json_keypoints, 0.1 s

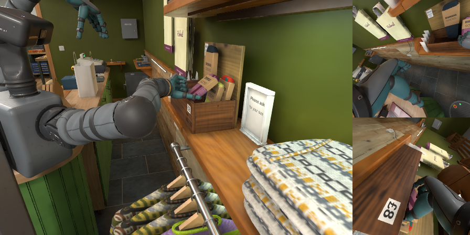R 471 -353 125, 70 -66 -27, 69 72 5, 56, tips 13 -3 124, 14 91 125, 6 44 69, -10 41 62, -21 40 56. L 324 -9 337, 0 0 -100, -100 0 0, 96, tips 15 12 123, 21 -106 124, 4 -106 125, -13 -107 122, -28 -104 102. Camera -223 -701 348, 79 48 -38, 52 -85 -1
{"right": {"points": [386.4, -273.9, 157.0, 444.7, -380.0, 122.9, 497.1, -325.5, 126.5], "thumb": [12.8, -3.4, 124.5], "index": [14.5, 91.0, 125.1], "middle": [6.3, 43.7, 69.0], "ring": [-9.7, 40.9, 61.7], "little": [-21.3, 39.7, 55.9]}, "left": {"points": [324.8, -9.1, 456.9, 266.5, -9.0, 337.0, 382.5, -8.9, 336.7], "thumb": [15.0, 12.0, 123.1], "index": [21.1, -105.6, 124.2], "middle": [4.0, -106.2, 125.3], "ring": [-12.5, -106.9, 121.5], "little": [-28.2, -104.4, 102.2]}}

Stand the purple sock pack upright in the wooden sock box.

{"right": {"points": [378.0, -264.5, 149.0, 441.8, -366.8, 121.0, 484.0, -323.4, 123.9], "thumb": [16.4, 1.0, 125.5], "index": [15.2, 87.2, 125.5], "middle": [6.4, 43.7, 68.4], "little": [-20.6, 39.8, 55.1]}, "left": {"points": [325.3, -9.1, 456.8, 267.0, -9.0, 337.0, 383.0, -8.9, 336.7]}}
